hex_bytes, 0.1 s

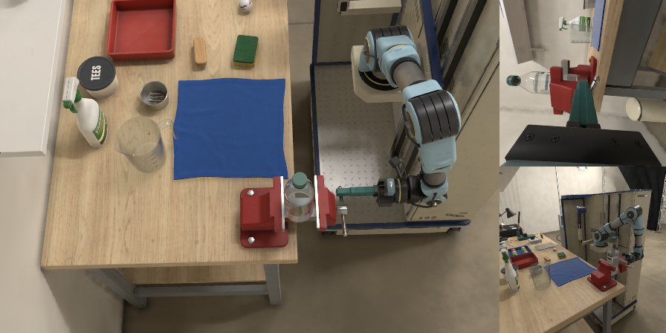R 143 1566 583, -100 -1 -2, -1 100 -1, 0. Camera 1612, -6 92 39, 100 6 0

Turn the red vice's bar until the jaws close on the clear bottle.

77D8B9804800800800FFF
